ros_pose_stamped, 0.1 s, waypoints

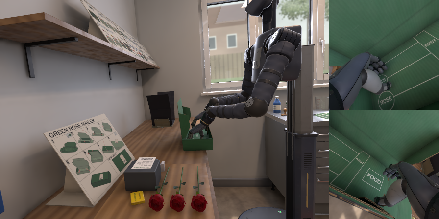R 458 -217 47, 4 0 -100, 100 -1 4, 67, tips 15 7 124, 21 89 125, 4 89 125, -12 90 121, -28 92 108. L 493 32 17, -1 -5 -100, -100 1 1, 32, tips 14 -22 125, 21 -71 126, 4 -68 125, -13 -70 122, -27 -72 109. Base. Camera 498 1214 393, 15 -98 -13, -99 -14 -8
right_pose: {position: {x: 0.4576, y: -0.2172, z: 0.0472}, orientation: {x: 0.709, y: 0.705, z: 0.013, w: 0.015}}
right_gripper: {position: 0.0674}
right_thumb: {thumb_x: 0.0154, thumb_y: 0.0066, thumb_z: 0.1245}
right_index: {index_x: 0.0208, index_y: 0.0890, index_z: 0.1254}
right_middle: {middle_x: 0.0043, middle_y: 0.0890, middle_z: 0.1250}
right_ring: {ring_x: -0.0122, ring_y: 0.0903, ring_z: 0.1213}
right_little: {little_x: -0.0278, little_y: 0.0922, little_z: 0.1081}
left_pose: {position: {x: 0.4931, y: 0.0323, z: 0.0175}, orientation: {x: 0.704, y: -0.710, z: 0.013, w: 0.021}}
left_gripper: {position: 0.0325}
left_thumb: {thumb_x: 0.0143, thumb_y: -0.0221, thumb_z: 0.1246}
left_index: {index_x: 0.0210, index_y: -0.0711, index_z: 0.1255}
left_middle: {middle_x: 0.0039, middle_y: -0.0681, middle_z: 0.1248}
left_ring: {ring_x: -0.0126, ring_y: -0.0699, ring_z: 0.1216}
left_little: {little_x: -0.0274, little_y: -0.0719, little_z: 0.1094}
base: {forward: 0.0000, left: 0.0000, turn_left: 0.000}

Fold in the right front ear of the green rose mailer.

right_pose: {position: {x: 0.4725, y: -0.2355, z: 0.0496}, orientation: {x: 0.710, y: 0.704, z: 0.016, w: 0.018}}
right_gripper: {position: 0.0713}
right_thumb: {thumb_x: 0.0163, thumb_y: 0.0022, thumb_z: 0.1245}
right_middle: {middle_x: 0.0044, middle_y: 0.0892, middle_z: 0.1250}
right_ring: {ring_x: -0.0122, ring_y: 0.0902, ring_z: 0.1213}
right_little: {little_x: -0.0278, little_y: 0.0920, little_z: 0.1081}
left_pose: {position: {x: 0.4892, y: 0.0331, z: 0.0047}, orientation: {x: 0.705, y: -0.708, z: 0.004, w: 0.031}}
left_gripper: {position: 0.0364}
left_thumb: {thumb_x: 0.0153, thumb_y: -0.0240, thumb_z: 0.1246}
left_index: {index_x: 0.0210, index_y: -0.0751, index_z: 0.1264}
left_middle: {middle_x: 0.0049, middle_y: -0.0761, middle_z: 0.1289}
left_ring: {ring_x: -0.0126, ring_y: -0.0700, ring_z: 0.1217}
left_little: {little_x: -0.0272, little_y: -0.0717, little_z: 0.1095}
base: {forward: 0.0007, left: 0.0000, turn_left: -0.001}
